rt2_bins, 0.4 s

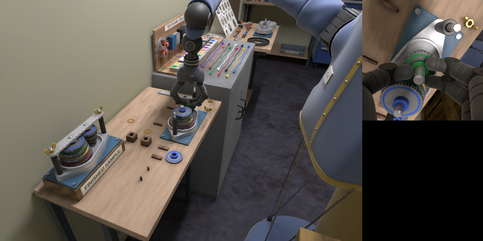R 604 -178 88, 2 1 -100, -97 -23 -2, 16, tips 0 -25 159, 15 14 161, -15 13 161. Base. Camera 468 725 656, 15 -80 -58, -98 -19 0

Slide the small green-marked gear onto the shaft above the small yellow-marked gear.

0 128 128 129 128 128 128 216 128 117 131 128 138 131 128 138 131 128 128 128
